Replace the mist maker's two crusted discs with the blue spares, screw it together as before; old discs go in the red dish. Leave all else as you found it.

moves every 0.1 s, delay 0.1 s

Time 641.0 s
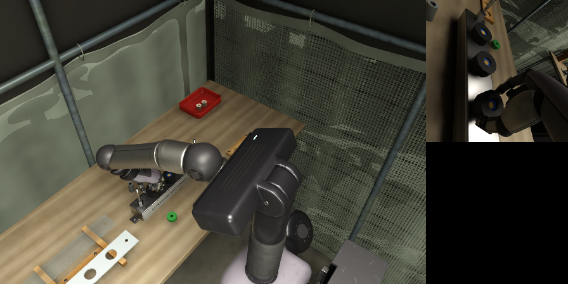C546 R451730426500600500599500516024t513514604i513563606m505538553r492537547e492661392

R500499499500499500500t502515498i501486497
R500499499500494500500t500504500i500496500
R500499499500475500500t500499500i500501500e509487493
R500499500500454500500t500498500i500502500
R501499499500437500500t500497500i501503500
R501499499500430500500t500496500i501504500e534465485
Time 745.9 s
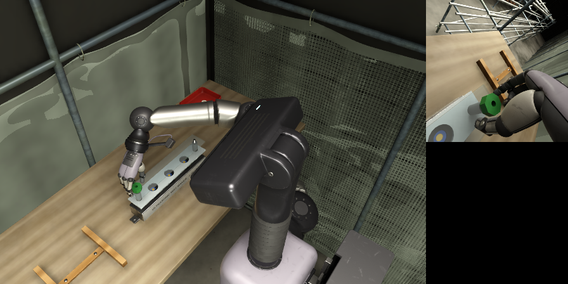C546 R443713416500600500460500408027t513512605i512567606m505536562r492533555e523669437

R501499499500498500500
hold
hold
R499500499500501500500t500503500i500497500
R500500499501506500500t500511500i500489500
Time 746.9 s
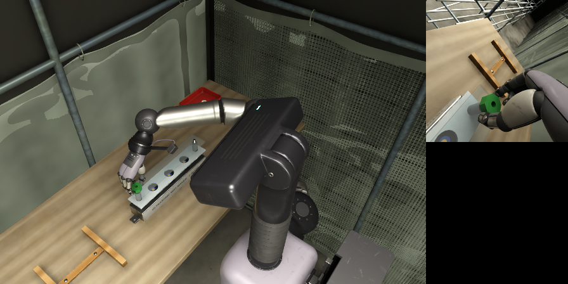C546 R443713416501600501433501426016t512520605i512559607m505536562r492533555e529665437

R500499498499563501500t503524491i505471489m500500497
R500499498499561501500m500500497
R501498498500560501500t503525491i505472489m500500497r500500498
R501498499500561501500m500500497r500500498e475431426
R501498500501564501500r500500498
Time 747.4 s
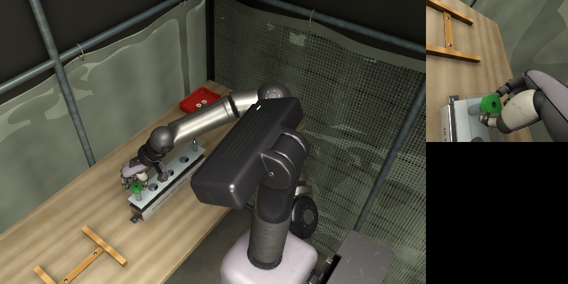C546 R442713415501600499400501506014t512521604i512557606m506536558r492533552e534643425

R501498500501567501500m500500497r500500498e460460421
R501498500502569501500
R501498500502569500500t505525491m500500498r500501498
R500498499501569500500e455504454
R500499499501565500500m500501499r500501498
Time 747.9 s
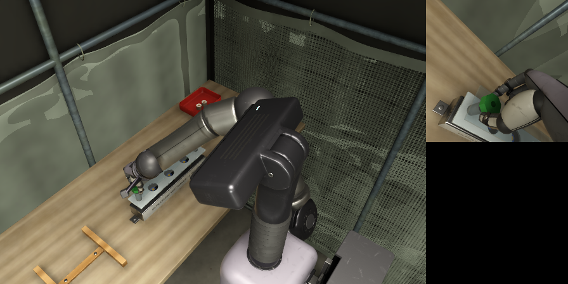C546 R443713416500600499445501583014t512521604i514557606m506536555r492534549e518627395

R500499498501557500500
R500499498501549500500e469516485
R500499498500544500500
R500498498500542500500t506526491m500501499r500501499e476518500
R500498499500541500500
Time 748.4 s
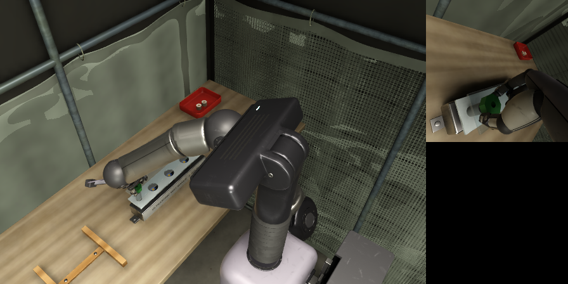C546 R443713416500600500522500597014t511520604i514557606m506537554r492535547e503632386

R500498499500541500500e478520505
R500498498500541500500e480522513
R500498499500541500500
R500499499500541500500t508526491r500501500e483523514
R500498499500535500500
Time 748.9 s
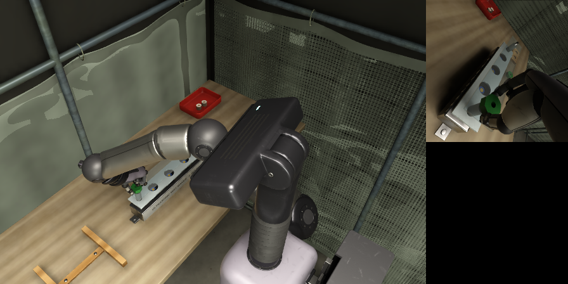C546 R443713416500600500573500569015t510520604i515557606m505538553r492536547e494640389

R500499498500495500500
Rt511526491i502473489
hold
R500499499
hold
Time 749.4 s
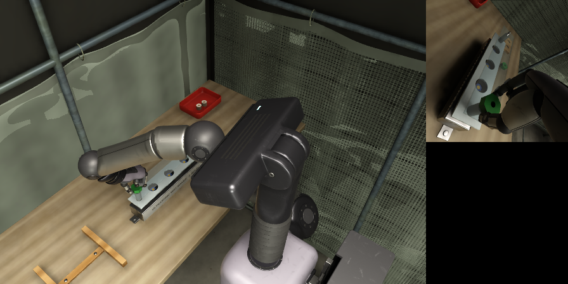C546 R443713416500600500579500562015t513520605i514557606m505538553r492537547e493642389

Rt506521494i502480493
Rt502507499i500493499
Rt500499500i500501500
Rt500498500i500502500
Rt501497500i501503500
Rt501496500i501503500
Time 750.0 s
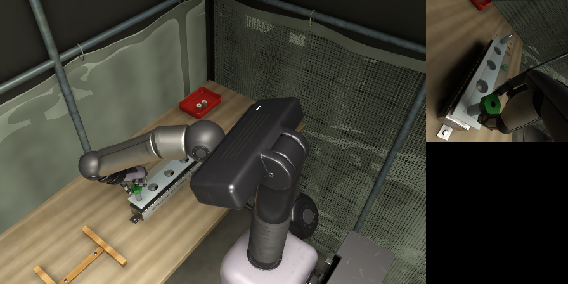C546 R443713416500600500578500563018t512518605i514560606m505538553r492537547e493642389

Rt500492499i499508499m500499504r500499504
Rt500494500i499506499m500498506r500497505
Rt499497500i498504499m500498506r500498505
Rm500500505r500499505
R500498499t500501500i499500500m500500504
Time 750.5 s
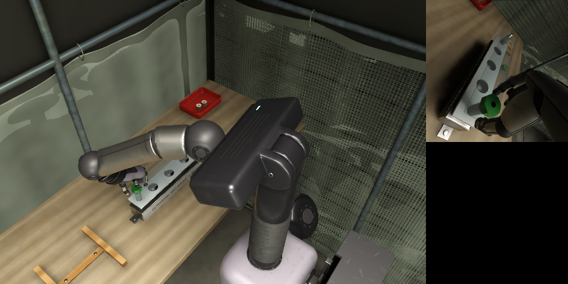C546 R442713416500600500577500563028t513511604i513567605m505536558r492534551e493642389

R501488499500499500500r500500503
R503477500500497500500
R515471503500487500500
R530471507501474500500e544463501
R548482513501459500500e566455507
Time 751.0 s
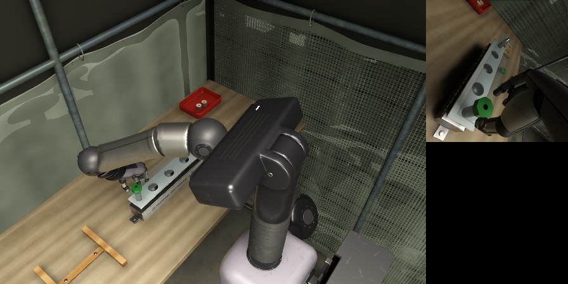C546 R444708416500600500575500567027t513512604i512567605m505536562r492534555e496638388

R561495516500448500500e583457513
R567507519500442500500e591467519
R567514519500441499500e596480527
R558517518500446499500e592500544
R545517516499455499500e584521560
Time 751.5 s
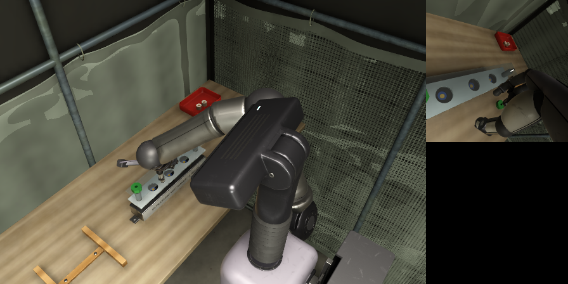C546 R467705424499600501515499599027t513512604i512567605m505536562r492534555e528623394

R534515516499463499500e578543572
R528512517500468500500e577565575
R526511519500470500500e576588571
R525511522501470500500e572609560
R523512525501470500500e563626544
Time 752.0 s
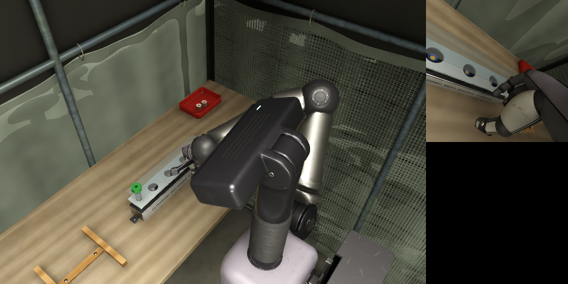C546 R482711431500600500460500592027t513512604i512567605m505536562r492534555e563640421

R522513526501469500500
R521516527500468500500e538630505
R523525529500461500500e528618486
R525536533500454499500e527589474
R523542530501456500500e521556473
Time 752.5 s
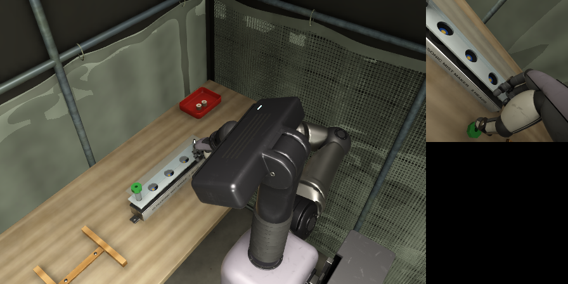C546 R492717441500600499423500564027t513512604i512567605m505536562r492534555e583691430

R517541522501463500500
R509533512502476501500
R504524505501487500500
R501514502
hold
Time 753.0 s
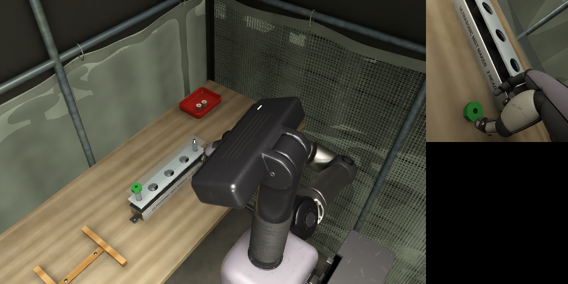C546 R498732450500600500403500522027t513512604i512567605m505536562r492534555e589707423

hold
R499500499
hold
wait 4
R498500500
hold
